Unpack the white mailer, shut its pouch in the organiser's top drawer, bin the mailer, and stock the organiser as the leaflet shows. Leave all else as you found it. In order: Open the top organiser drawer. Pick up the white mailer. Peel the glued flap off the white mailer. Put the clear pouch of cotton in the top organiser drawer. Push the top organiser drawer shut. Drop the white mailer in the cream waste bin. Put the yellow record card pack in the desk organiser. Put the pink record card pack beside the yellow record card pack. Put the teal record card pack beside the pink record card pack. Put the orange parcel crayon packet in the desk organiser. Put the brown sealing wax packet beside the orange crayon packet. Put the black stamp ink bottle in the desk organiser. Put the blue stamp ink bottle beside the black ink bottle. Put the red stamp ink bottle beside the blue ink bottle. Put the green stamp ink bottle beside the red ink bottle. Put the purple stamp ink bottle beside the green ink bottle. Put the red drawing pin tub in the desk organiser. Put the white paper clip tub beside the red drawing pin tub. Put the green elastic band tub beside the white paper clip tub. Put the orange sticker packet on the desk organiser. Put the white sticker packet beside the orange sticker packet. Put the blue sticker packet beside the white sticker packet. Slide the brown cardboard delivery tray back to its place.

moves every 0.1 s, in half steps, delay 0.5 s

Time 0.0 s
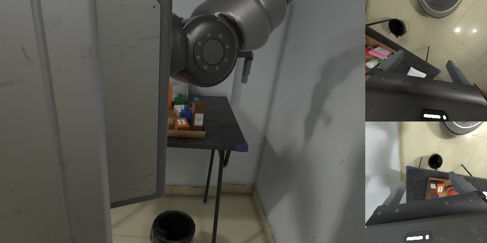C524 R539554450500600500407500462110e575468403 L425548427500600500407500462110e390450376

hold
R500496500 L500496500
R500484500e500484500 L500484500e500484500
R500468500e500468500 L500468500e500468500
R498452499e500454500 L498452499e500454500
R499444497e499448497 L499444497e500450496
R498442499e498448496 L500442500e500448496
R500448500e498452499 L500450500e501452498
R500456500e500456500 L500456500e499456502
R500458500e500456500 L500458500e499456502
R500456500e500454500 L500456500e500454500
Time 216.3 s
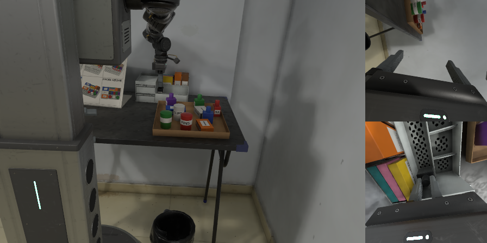C524 R477601591500600500497500400020e478511529 L438592439594509533519406471110e316576441

hold
R501484498
R503460495
R511432486500502500500
R521412471
R535412453499516502503
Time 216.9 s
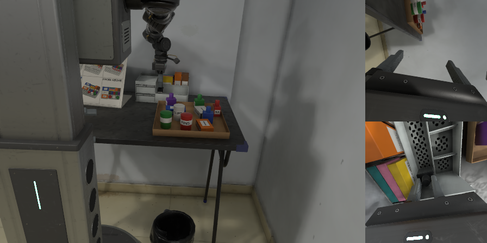C524 R477602591500600500497500400026e478511529 L438592439594509533519406471110e316576441

R547428438499538502500
R560456422497556501500
R566478412498560499500e638476460
R572496404498560499500e631484451
R572502399499558502500e626494441
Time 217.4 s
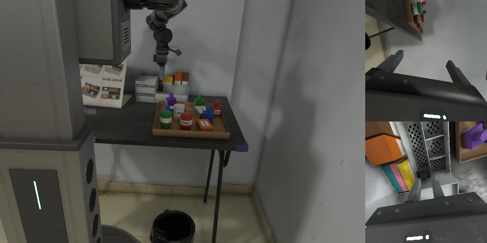C524 R479588588500600500496500400026e490499531 L437592439594509533519406471110e316576441

R572506399499558502503e611492438
R572508399497558501500e601492436
R572508399497556501505e594494432
R570506402497554501500
R573506402499556502500
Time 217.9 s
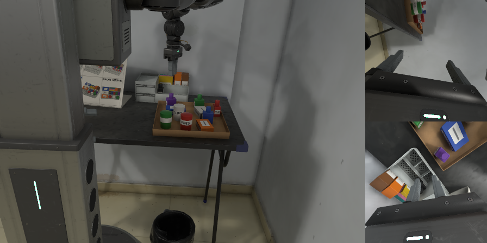C524 R494580568500600501453501412029e524488523 L438592439594509533519406471110e316577441

R573506402500556500500
R572508404500556500503
R572510404498560499500
R566516409497558501500
R559524419497552501500
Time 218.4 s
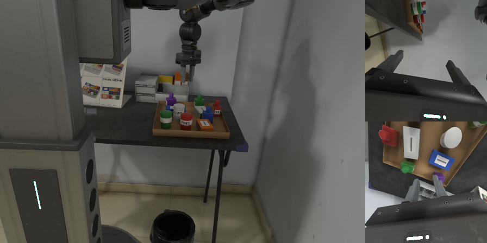C524 R512581544500600500418500443034e549487507 L438592439594509533519406471110e316576441

R546536437500536500500
R532544458500518500500
R517538478
R508522491
hold
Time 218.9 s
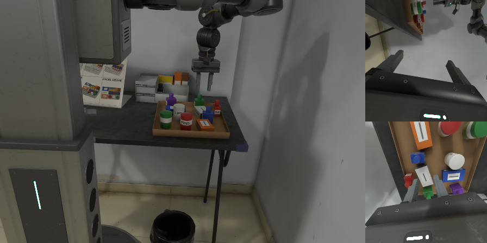C524 R529584521500600500401500488037e567490485 L438592439594509533519406471110e316576441

hold
hold
hold
hold
R496500502
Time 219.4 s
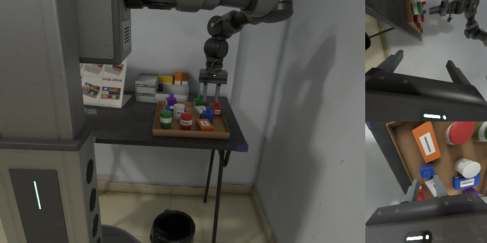C524 R535592514500600500400500500037e572494475 L438592439594509533519406471110e316576441

hold
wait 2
R501520498
R499540497e493508515
R498552499e491516518
R499544502500500500497
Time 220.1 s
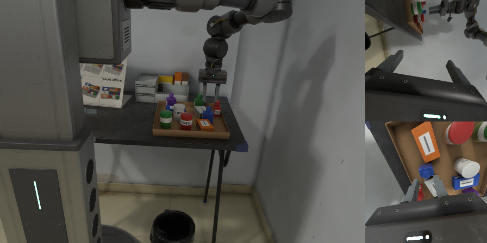C524 R535592514500600500400500500037e572494475 L438592439594509533519406471110e316576441

R498528499
hold
R498502499501500498497
hold
R500500500500500500497
hold
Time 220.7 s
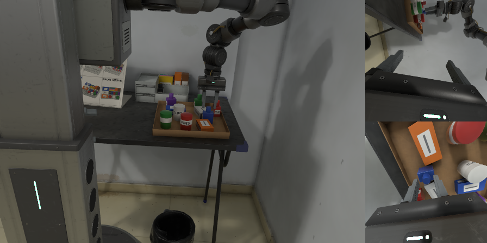C524 R535600514500600500400500500037e571497478 L438592439594509533519406471110e316577441

R500500500500500500497
hold
R498500499500500500497
hold
R500500500500500500497
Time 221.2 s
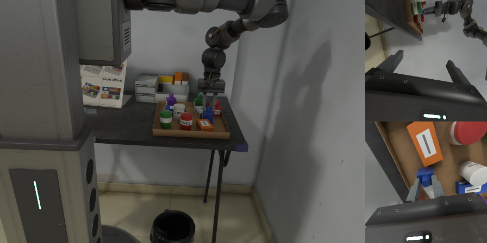C524 R534602514500600500400500500028e570498479 L438592439594509533519406471110e316577441

hold
R500500500500500500497
hold
hold
R500494500500498500500
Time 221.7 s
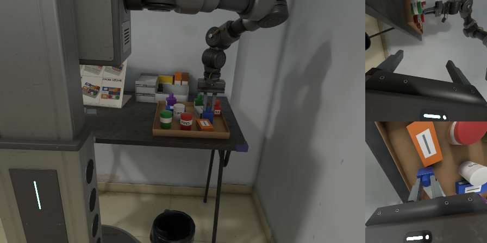C524 R534602514500600500400500500022e570498478 L438592439594509533519406471110e316577441

R499472502500490500500
R496446507500478500500
R487422520500462500500
R475412539500450500500
R462420563500442500500
R449438583500438500500e456462576
R441464595498440499500e438468596
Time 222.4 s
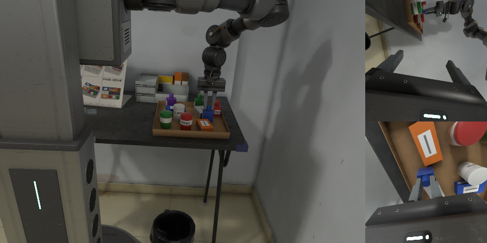C524 R534599514500600500400500496020e571497478 L438592439594509533519406471110e316577441

R437482602500446500500
R434494603500452500500
R434496603500452500500
R435498601500452500500
R436498604502452501500
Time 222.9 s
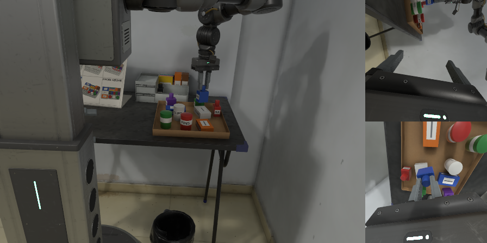C524 R526581527500600500412500453020e567489486 L438592439594509533519406471110e316577441

R436498604503452499500e404492571
R436496604503452499500e394488568
R435496601501450498500
R437496602500448500500
R441498595500446500500
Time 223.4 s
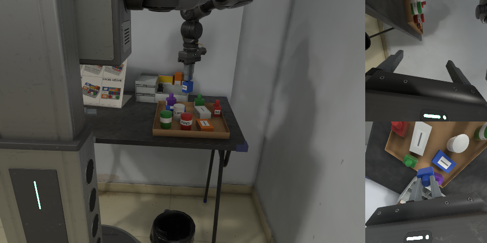C524 R510579552500600499439499421020e548486508 L438592439594509533519406471110e316577441

R450502582502450501500
R459508567503466499500
R469510551
R482506531
hold
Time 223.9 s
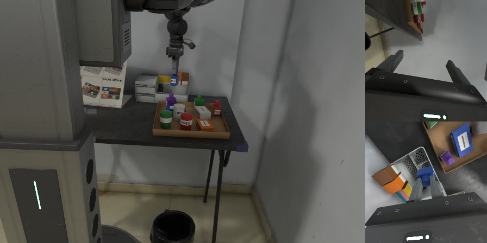C524 R494579577500600499477499403020e520486524 L438592439594509533519406471110e316577441

hold
hold
hold
hold
R500512500
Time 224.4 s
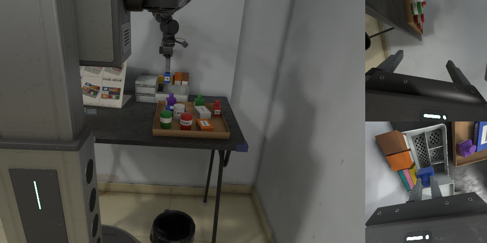C524 R486580590500600500497500400020e495491531 L437592439594509533519406471110e316577441

R500522500
R500534500
R500538504
R500538507
R500536507
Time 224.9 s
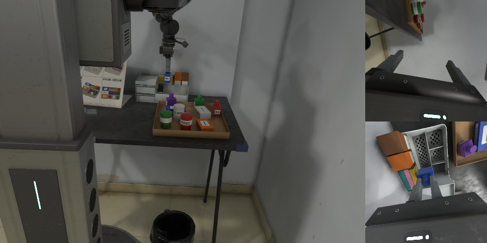C524 R486580590500600500497500400020e495492531 L438592439594509533519406471110e316577441

R498532506
R501534503
R497536501
R496538500
R494536498
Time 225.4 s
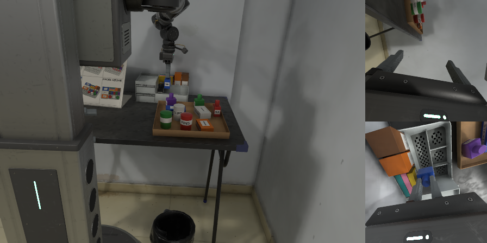C524 R486589591500600500497500400020e491498531 L438592439594509533519406471110e316577441

R494530498
R497520498
R498512499
hold
hold
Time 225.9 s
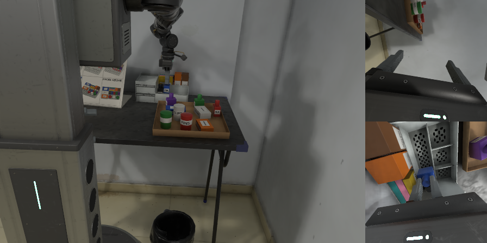C524 R485598591500600500497500400020e486507530 L438592439594509533519406471110e316577441

hold
R500500500500498500506
hold
hold
hold
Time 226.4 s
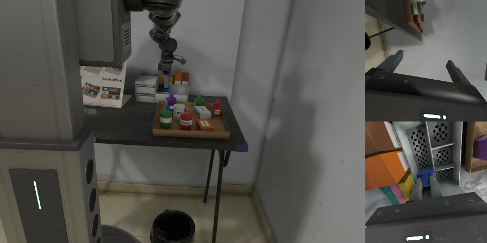C524 R485602591500600500496500400020e484511529 L438592439594509533519406471110e316577441

R500494500
R502470497
R509442494500502500500
R525416480
R541406462499500502503
R562418445499496502500e646408480
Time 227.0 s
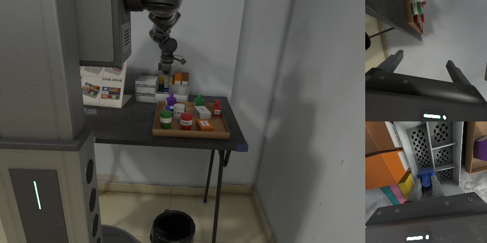C524 R485602591500600500497500400026e484511529 L438592439594509533519406471110e316577441

R580444428500496500505
R592474417498496499500
R593494415
R596504414497498501500
R593506415499498502503
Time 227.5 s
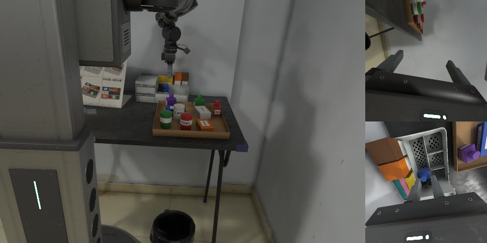C524 R490585586500600500497500400026e500496530 L438592439594509533519406471110e316577441

R594506413500496500500
R594506413e591492425
R593506415498496499500
R592510417497496501504
R591520418
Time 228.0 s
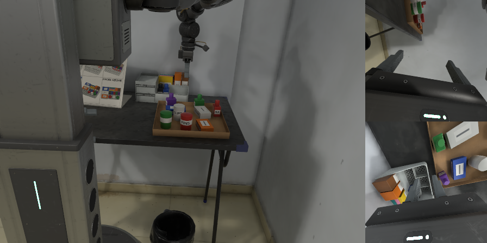C524 R512581567500600500500500400035e533486518 L438592439594509533519406471110e316577441

R585532424500498500500
R563544443500498500500
R538546467
R516532486
hold
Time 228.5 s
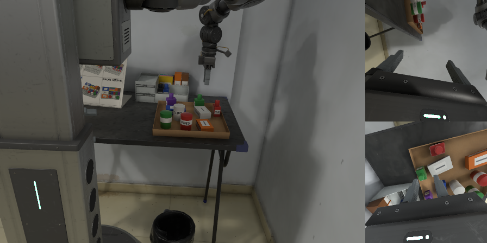C524 R535583546500600500503500400038e556485500 L438592439594509533519406471110e316576441

hold
hold
hold
hold
R500520500500498500500
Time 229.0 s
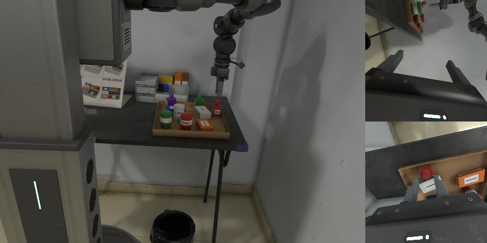C524 R547591536500600500504500400038e566490488 L438592439594509533519406471110e316576441

R500540500500496500500
R501552498500496500500
R500548500500496500500e489518517
R500532500
hold
hold
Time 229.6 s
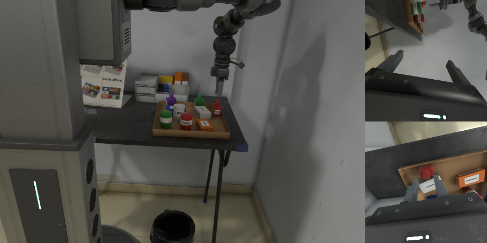C524 R547592536500600500504500400038e565490488 L438592439594509533519406471110e316576441

R500498500500500500497
hold
hold
R500500500500500500497
hold
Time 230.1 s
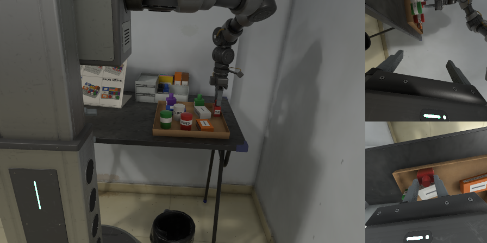C524 R547602536500600500507500400038e563494491 L438592439594509533519406471110e316577441

R500500500500500500497
hold
R498500499500500500497
hold
R500498500501500498497
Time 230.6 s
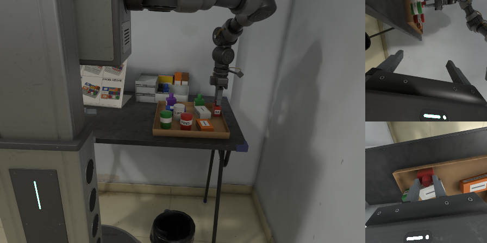C524 R547602536500600500507500400033e563494491 L438592439594509533519406471110e316577441

hold
R500498500500500500497
R500500500
R500500500500500500497
hold
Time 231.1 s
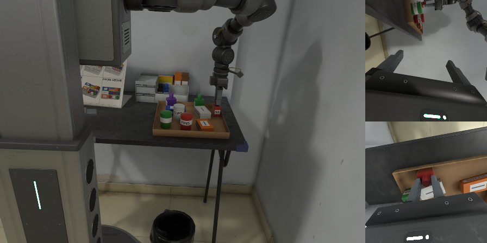C524 R547602536500600500507500400027e563494491 L438592439594509533519406471110e316577441

hold
R500496500
R499474502
R494446506
R482418517
R468406532
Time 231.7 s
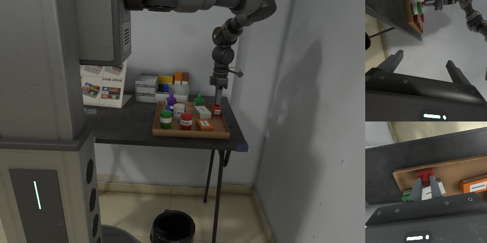C524 R547601536500600500507500400021e563494491 L438592439594509533519406471110e316577441

R449414550500502500500
R436432566500504500500
R426456574500506500500e440474571
R421470582500506500500e428480578
R417482584e416490582
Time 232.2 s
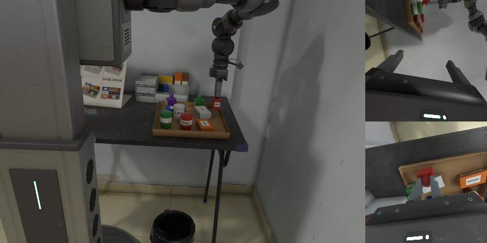C524 R545590538500600500507500400020e564490490 L438592439594509533519406471110e316577441

R417486584500504500500e412500577
R417486584500504500500e406496572
R417488584500506500500
R417488584
R415490583500504500500
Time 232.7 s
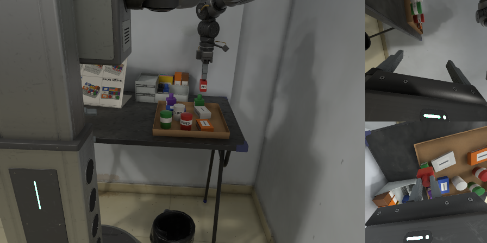C524 R528577555500600500503500400020e553482503 L438592439594509533519406471110e316576441

R419502581500504500500
R425516575500506500500
R444530557503504499500
R468536534
R490528515
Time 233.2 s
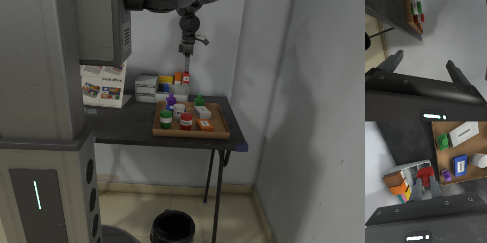C524 R508574576500600499500499400020e529482520 L438592439594509533519406471110e316577441

hold
hold
hold
hold
hold
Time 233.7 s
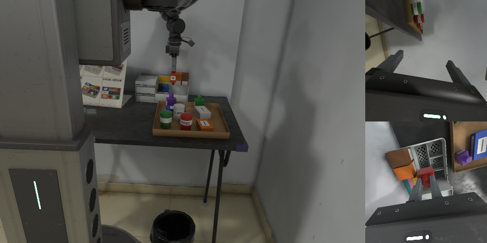C524 R494580589500600500497500400020e501491530 L437592439594509533519406471110e316577441

hold
R503500499
hold
hold
hold
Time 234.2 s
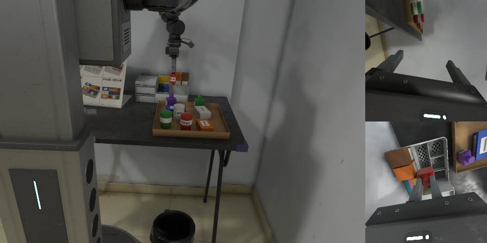C524 R494580590500600500497500400020e500493530 L438592439594509533519406471110e316577441

R501510498
R501520498498502499500
R502532501
R500536504
R498538506
R499534509
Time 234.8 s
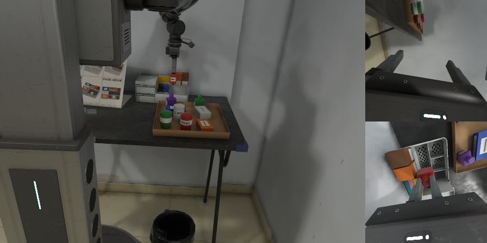C524 R494581590500600500497500400020e500493530 L438592439594509533519406471110e316577441

R501534506
R501534503
R498536499
R497538498
R494536498
